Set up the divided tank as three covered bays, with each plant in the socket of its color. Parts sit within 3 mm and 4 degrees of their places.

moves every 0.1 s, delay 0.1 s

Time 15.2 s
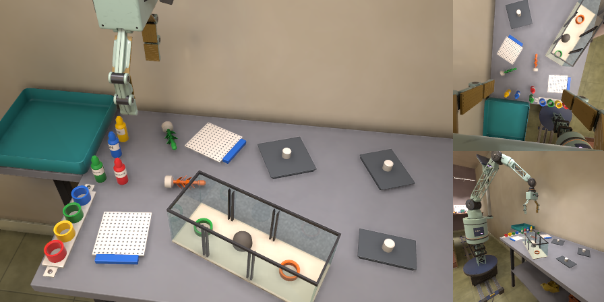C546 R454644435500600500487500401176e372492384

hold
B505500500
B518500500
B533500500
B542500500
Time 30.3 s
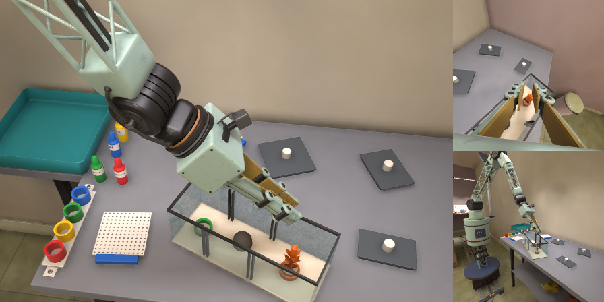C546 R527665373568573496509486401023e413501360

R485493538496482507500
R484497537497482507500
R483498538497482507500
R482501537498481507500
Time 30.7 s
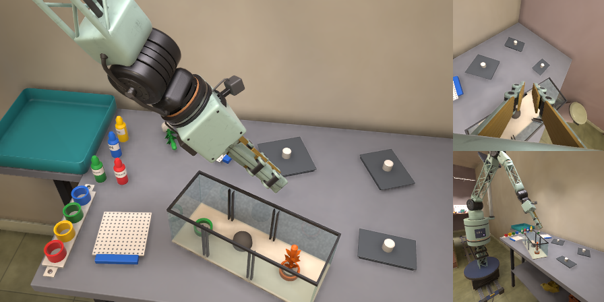C546 R520662389560580507535481408023e407497362

R482502536499482507500
R485502529499485506500
R488501524500488505500
R489501522500489504500
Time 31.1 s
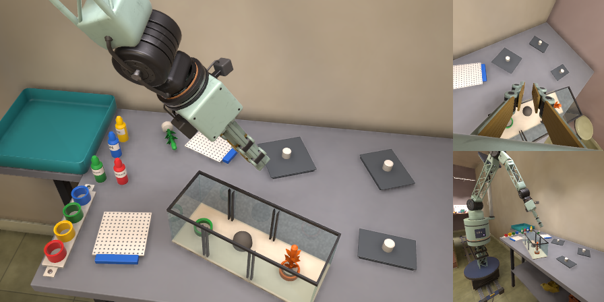C546 R512663403550585517558482420023e405496364

R486503524501488504500
R481504529501484504500
R477506533501481504500
R474509534501481505500
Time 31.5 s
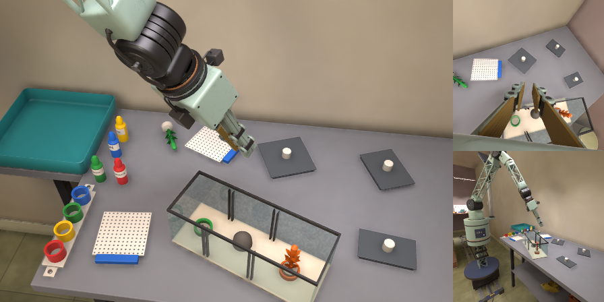C546 R506665413541588525573485433023e404496366

R473511532502481505500
R472512531503481504500
R472513529503480504500
R471514528503480504500
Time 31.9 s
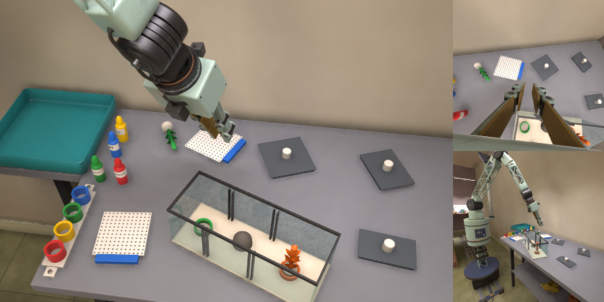C546 R494669427528589535589490455023e406498370

R471516527503481504500
R471517526504481503500
R471518524504480503500
R472521522504480503500
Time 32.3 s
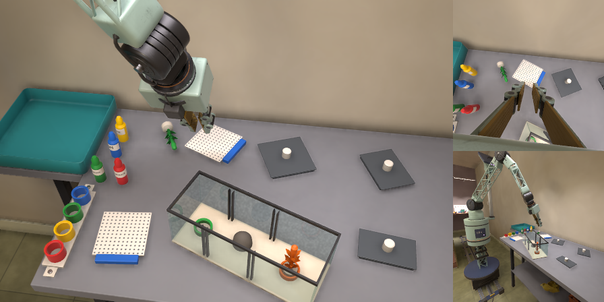C546 R482675439513589544598494482023e409503375

R473523521504481503500
R474526519504481504500
R478529517504482503500
R482532513505483503500
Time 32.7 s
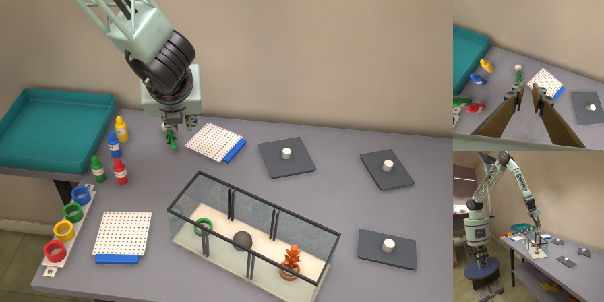C546 R470684449497587549599498511023e416511380

R487531508505486503500
R494525503503491502500
R498516501502496501500
R500507500
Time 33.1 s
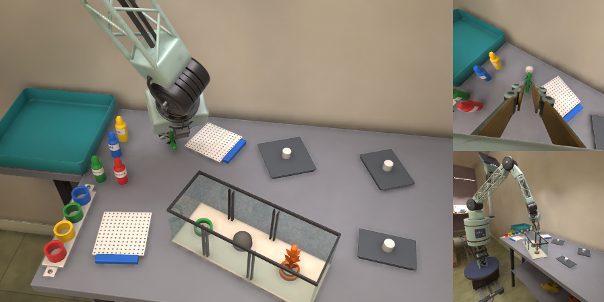C546 R465697453484584551595500531023e425523384

R500502499
hold
hold
R500505500500500500510
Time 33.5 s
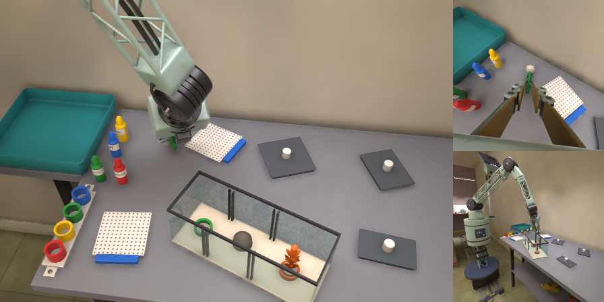C546 R465699453483584552595500531023e427525384

R500511500
R500518500
R500521500
R500518500
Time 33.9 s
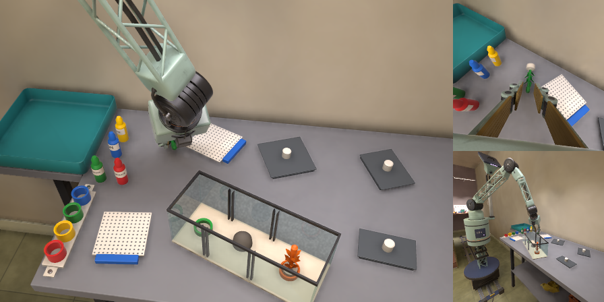C546 R464704453483584552595500532033e430530386

R500512500
R500505500
hold
hold
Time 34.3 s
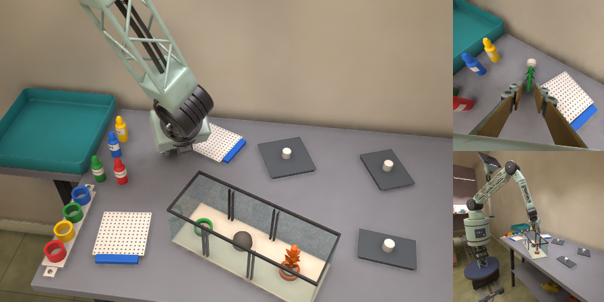C546 R465709453483584552595500532033e431532386

hold
R500500500499500500474
hold
R500500500500500500500
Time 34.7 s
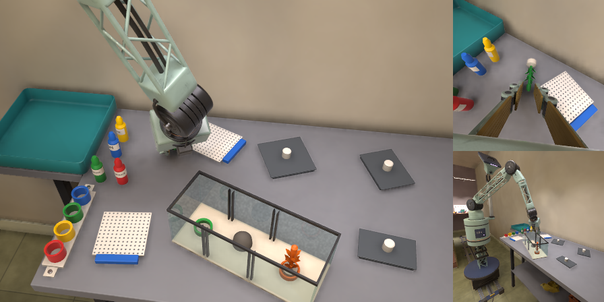C546 R464709453483584552595500531033e431532387

hold
hold
hold
R500496500
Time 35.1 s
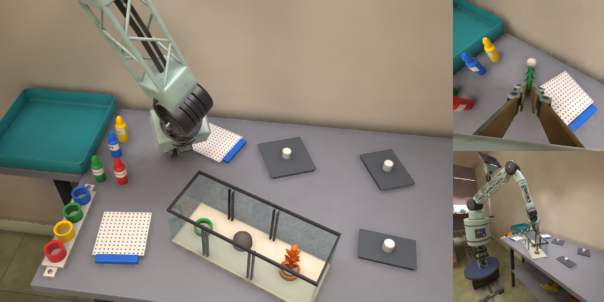C546 R464709453483584552595500532012e431532387

R500488500
R500480499499502502500
R501475497497507507500
R502473496495511510500
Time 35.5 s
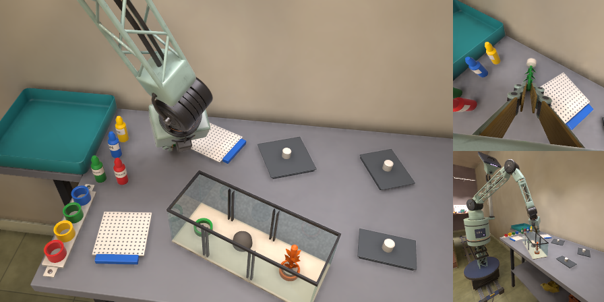C546 R464704453483584552595501530012e429529386

R502472494494512512500
R503473492493513512500
R505474490493513512500
R505475488493513512500
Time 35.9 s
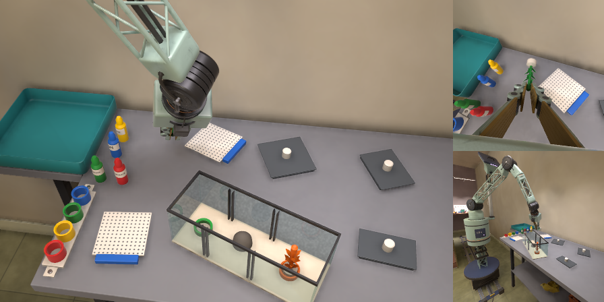C546 R466692450479585548598518511012e424521382

R506476487493514512500
R505477486492514512500
R506478486492513511500
R506479485491513511500
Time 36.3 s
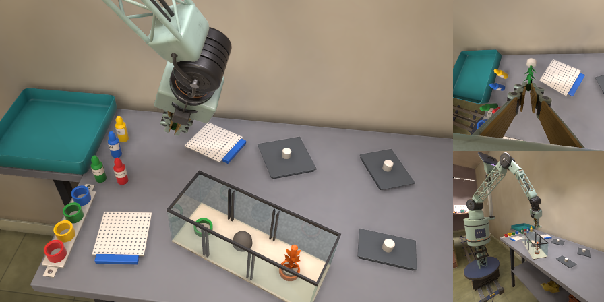C546 R468681444474586543593535488012e422517378

R506480485491513512500
R506480485492513512500
R507481484492512512500
R507481483492512512500
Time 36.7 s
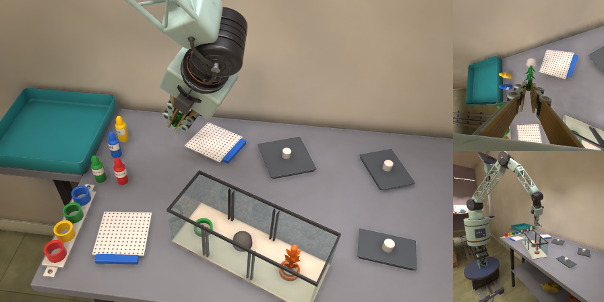C546 R470672438467586538581546465012e421514375

R507483483491512512500
R506483483491513512500
R507483483491513512500
R507483482492512512500
